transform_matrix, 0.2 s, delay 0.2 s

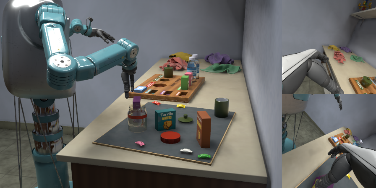R 344 -287 114, 0 -1 -100, 40 92 -1, 87, tips 15 -5 124, 24 97 125, 6 98 125. L 429 430 247, 71 -41 -57, -50 -86 0, 96, tips 15 12 123, 21 -106 124, 4 -106 125. Base. Camera 4 -1550 484, 29 92 -28, 95 -30 -2
right matrix: -0.918 0.397 -0.002 0.344 0.397 0.918 -0.008 -0.287 -0.002 -0.008 -1.000 0.114; gripper: 0.087; thumb: 0.015 -0.005 0.124; index: 0.024 0.097 0.125; middle: 0.006 0.098 0.125
left matrix: 0.493 -0.503 0.710 0.429 -0.289 -0.864 -0.412 0.430 0.821 -0.002 -0.571 0.247; gripper: 0.096; thumb: 0.015 0.012 0.123; index: 0.021 -0.106 0.124; middle: 0.004 -0.106 0.125
base: 0.000 0.000 0.000

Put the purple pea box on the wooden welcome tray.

right matrix: -0.938 0.346 0.003 0.359 0.346 0.938 0.000 -0.339 -0.003 0.001 -1.000 0.130; gripper: 0.088; thumb: 0.015 -0.004 0.124; index: 0.023 0.098 0.125; middle: 0.006 0.099 0.125
